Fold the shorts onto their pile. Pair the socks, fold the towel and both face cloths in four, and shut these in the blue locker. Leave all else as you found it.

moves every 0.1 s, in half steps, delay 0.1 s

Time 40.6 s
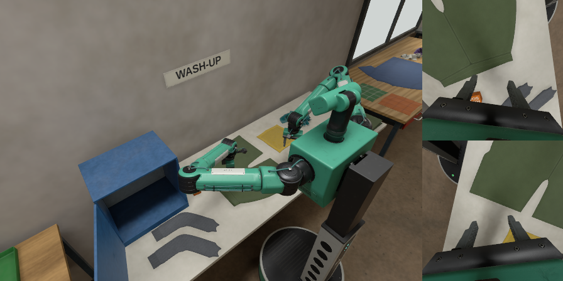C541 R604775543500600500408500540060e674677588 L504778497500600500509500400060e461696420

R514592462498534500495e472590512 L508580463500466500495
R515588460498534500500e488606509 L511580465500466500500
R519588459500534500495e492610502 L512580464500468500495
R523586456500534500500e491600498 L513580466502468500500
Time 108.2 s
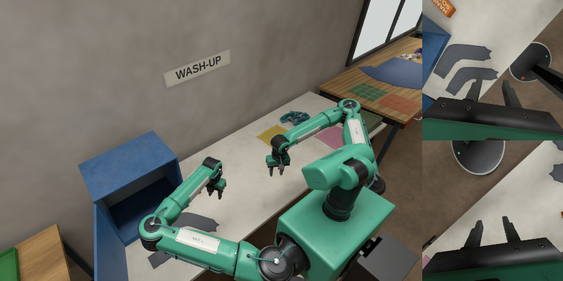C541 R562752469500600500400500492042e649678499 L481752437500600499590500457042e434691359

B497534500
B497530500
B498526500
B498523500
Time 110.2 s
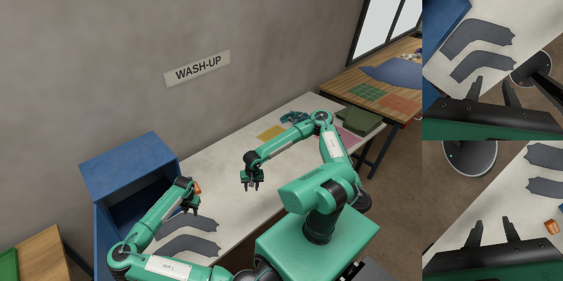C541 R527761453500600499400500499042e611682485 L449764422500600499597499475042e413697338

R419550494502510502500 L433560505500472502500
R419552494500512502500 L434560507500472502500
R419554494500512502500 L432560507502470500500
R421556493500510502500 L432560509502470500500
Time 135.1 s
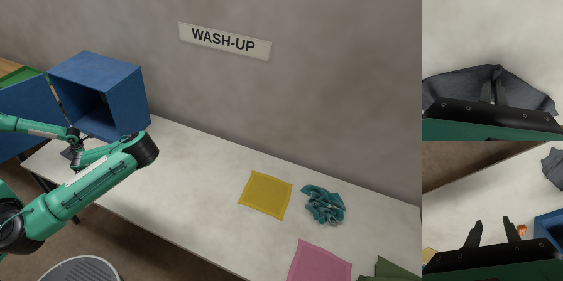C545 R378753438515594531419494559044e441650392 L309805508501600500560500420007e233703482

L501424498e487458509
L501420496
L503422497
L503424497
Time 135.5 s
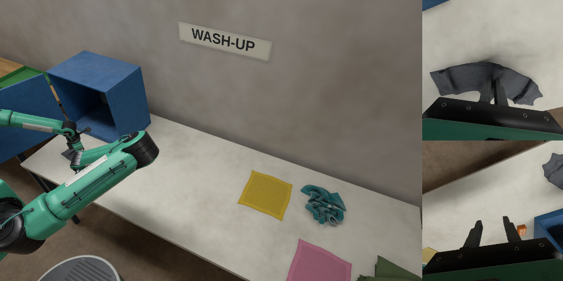C545 R378753438516594531419494559044e441650392 L309790508501600501560500420007e230695483

L505424497
L505424497499498502500
L505424497499488502500
L507424496498476499500
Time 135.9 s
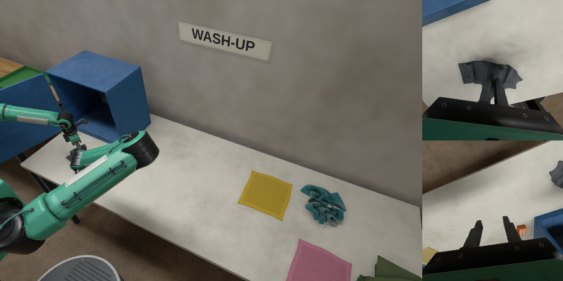C545 R378753438516594531419494559044e441650392 L310775507500600501561500421007e227688484

L509424496498468499500
L510426494500466500500e503468503
L512424495500466500500e507466504
L514424495500468500500e511468505
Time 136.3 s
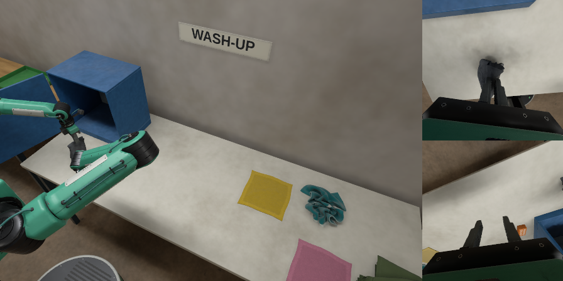C545 R378752438516594531419494558044e441650392 L312759507500600500577500436007e225682484

L516428494500468500500e509470505
L518430495500470500500e515472506
L512454495499480502500e513482506
Le510496501
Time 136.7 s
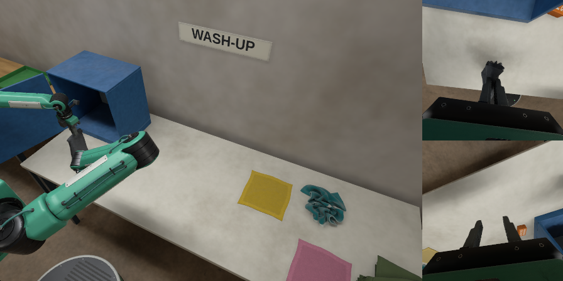C545 R378753438516594531419494559044e441650391 L315745507501600500589500455007e226675485

hold
hold
hold
hold
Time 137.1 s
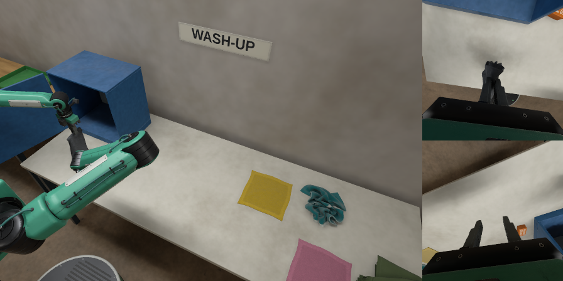C545 R378753438516594531419494559044e441650392 L316745507500600500590500456007e227674485

hold
hold
hold
hold
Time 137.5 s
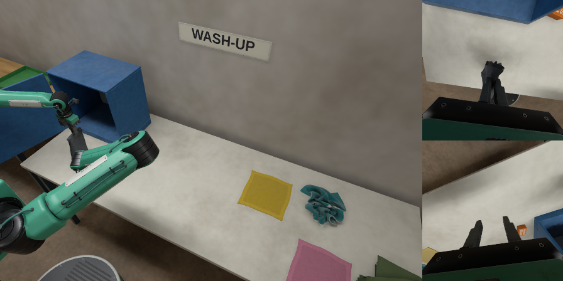C545 R378753438516594531419494559044e441650392 L316745506500600500590500456007e227674485

hold
hold
hold
hold
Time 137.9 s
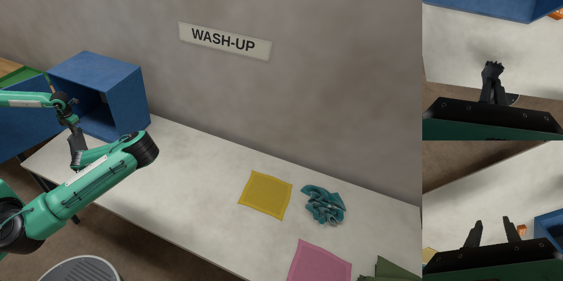C545 R378753438516594531419494559044e441650392 L316745507500600500590500456007e227674485

hold
hold
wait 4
Re501504496 Le504504501
L501496496
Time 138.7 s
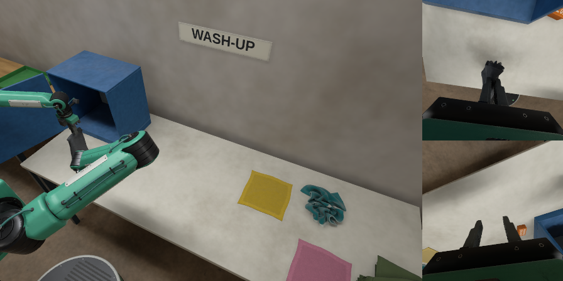C545 R378753438516594531419494559044e441650392 L316745507500600500590500456007e227674485

Re502504494 Le502512501
Re502504492 L501494498e502514501
R499498496e503508490 Le500518500
Re501508488 Le502516501
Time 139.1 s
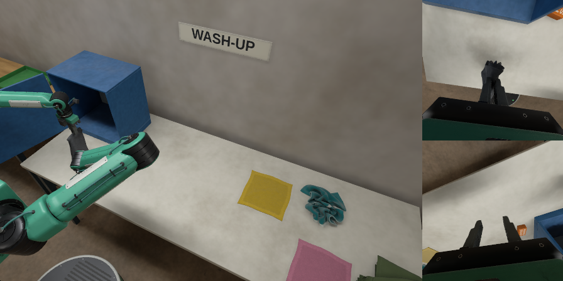C545 R378753438515594531419494559044e441651391 L316745506500600500590500456007e227676485

R501496498e501510488 Le502518501
Re502512486 Le502522501
Re500512485 Le502524501
Re500516484 Le502526501
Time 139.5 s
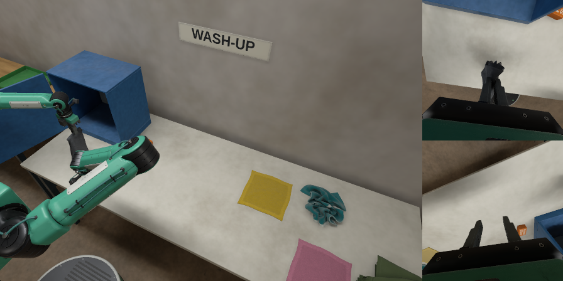C545 R378752438515594531419494559044e442653388 L316744506500600500590500456007e226680484

Re501516482 Le502526501
Re501518482 Le502526499
Re501518482 Le502526499
Re500518484 Le504526499
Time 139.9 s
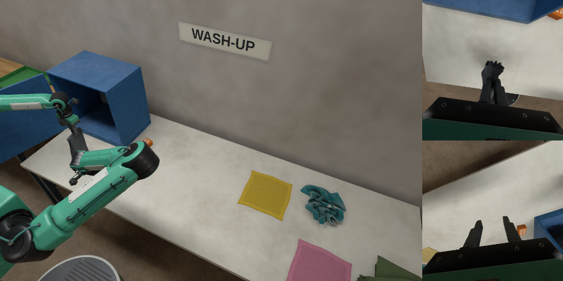C545 R378752438515594531419494559044e442656384 L316745507500600500590500456007e226685484

Re500518484 Le504524499
R501500498e500520484 Le504524499
Re498522483 Le504524499
Re498522483 Le504526499
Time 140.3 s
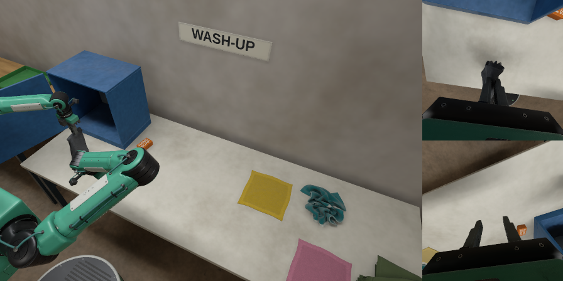C545 R378752438515594531419494558044e442659380 L316745507500600500590500456007e226690484

Re498522483 Le504526499
Re498524483 Le504526499
Re498524483 Le506526500
Re498526483 Le506526500
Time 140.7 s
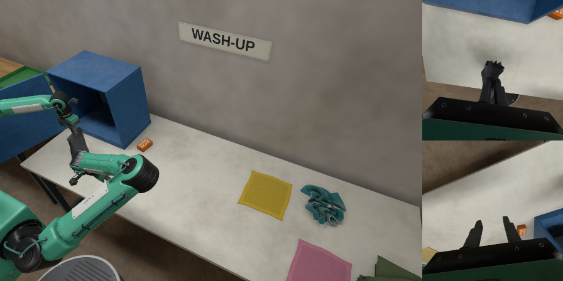C545 R378753438515594531419494559044e442663376 L316744506500600500590500456007e226695483

R499500498e497524487 Le506522500
Re498520491 Le506518500
Re500514494 Le504512499
R501500498
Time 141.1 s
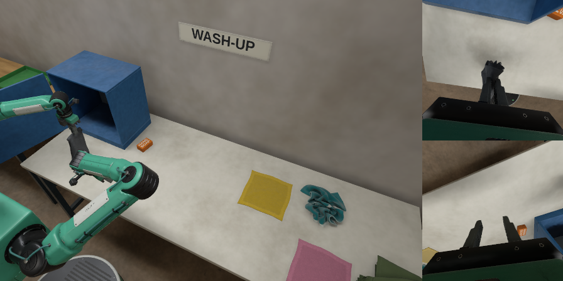C545 R378753438515594531419494559044e441668373 L316744507500600500590500456007e227699483

Re500508500 Le504508501
hold
hold
hold
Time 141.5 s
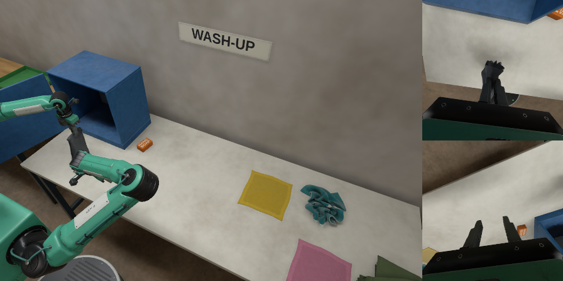C545 R378753438515594531419494559044e441669372 L316744507500600500590500456007e227700483

hold
L508500510508488494500
L514498525515476490500
L518496532518470486500
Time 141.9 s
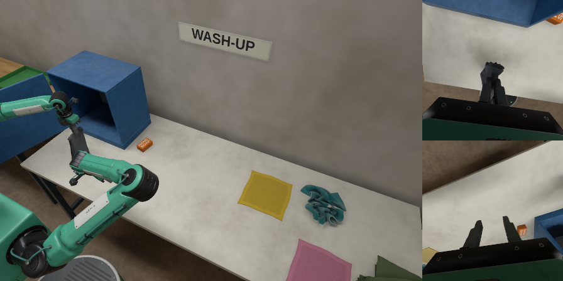C545 R378753438515594531419494559044e441669372 L317745508502600503592499461007e227700483

L518496534516470486500
L518496534517470484500
L518496532517470484500
L518496532515470483500
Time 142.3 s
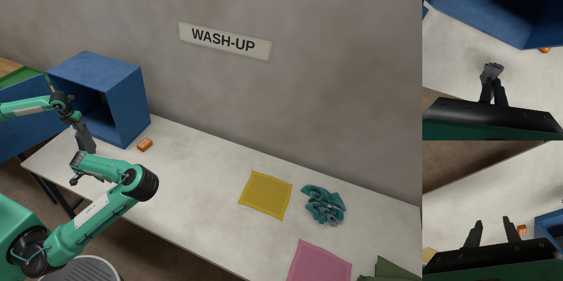C545 R378753438515594531419494559044e441669372 L320744516510598517598493481007e226701483

L518496532515470481500
L518496532514472479500
L518494532514472479500
L518494532512472478500
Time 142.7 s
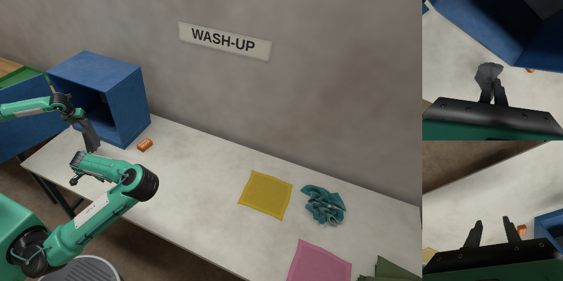C545 R378753438515594531419494559044e441669372 L324743523519594529598480500007e225702483

L518494532512472478500
L518494532512474478500
L518494532513474476500e502504501
L518494532511474474500
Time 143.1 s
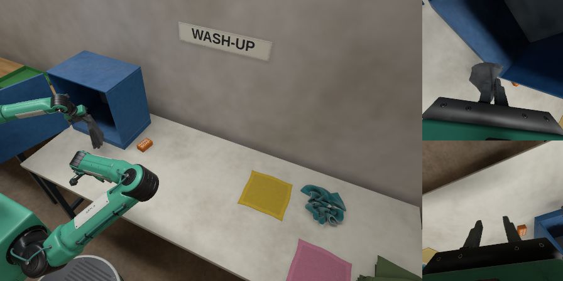C545 R378753438515594531419494559044e441669372 L328743530525587541592465517007e225704483

L516492531511474474500
L518492532509476474500
L518494532509476474500
L518494532510476472500
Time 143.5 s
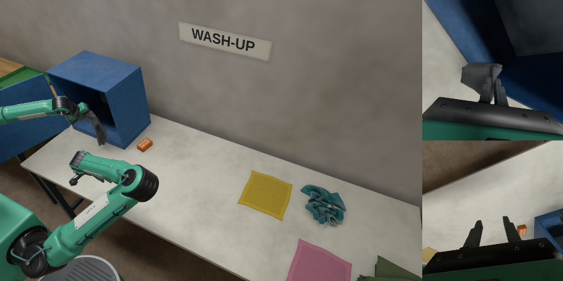C545 R378753438515594531419494559044e441669372 L332742537532579552580447530007e225705483

L516492531510478472500
L516492531508480471500
L516492531506480469500
L519494530506480469500
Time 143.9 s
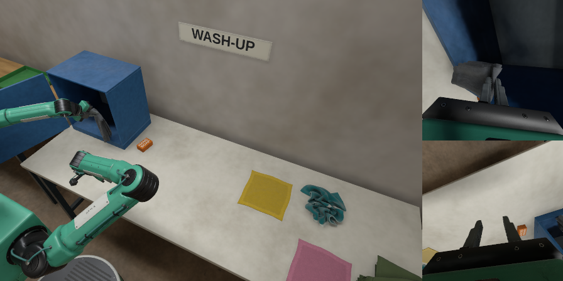C545 R378753438515594531419494559044e441669372 L335740544538568562562431537007e226709484

L519492530506480469500
L517492529506482469500
L517492529507484467500e509526505
Re499502504 L517490529507484467495e512524503
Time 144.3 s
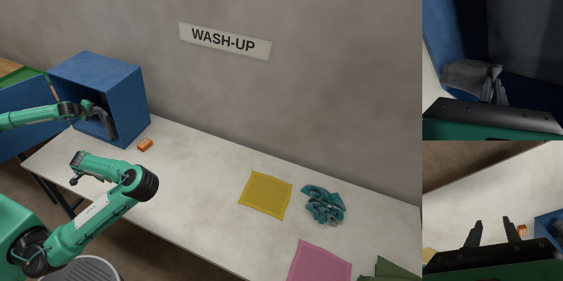C545 R378753438515594531419494559044e441669372 L339740551543556571539418541007e227715485

L517492529505484466500
L517494529505486466500
L519488530506488464500
L517492529504488464500
